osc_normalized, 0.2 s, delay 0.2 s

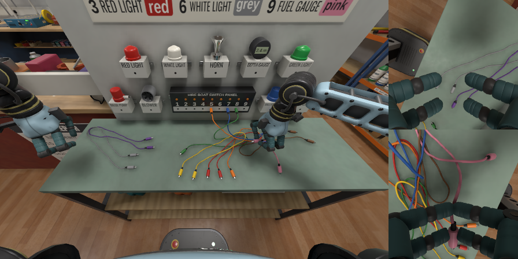R 417 -250 110, -1 2 -100, -98 -21 1, 0, tips 19 -6 109, 19 6 109, -19 11 108, -19 -11 108. L 363 382 176, 0 0 -100, 88 47 0, 25, tips 19 20 109, 19 -21 109, -19 -21 109, -19 21 109. Base. Head 0 48. Camera 132 0 502, 67 0 -74, 0 -100 0

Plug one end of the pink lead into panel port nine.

[0.109, 0.031, 0.032, 0.003, -0.004, -0.633, 1.00, 0.000, 0.000, 0.000, 0.000, -0.005, -0.006, 0.000, 0.000, 0.000, 0.000, 0.000, 0.000, 0.000, 0.000, 0.000, 0.000, 0.000, 0.000, 0.56, 0.000, 0.000, 0.000, 0.000, 0.000, 0.000, 0.000, 0.000, 0.000, 0.000, 0.000, 0.000, 0.000, 0.000, 0.000, 0.000, 0.000]
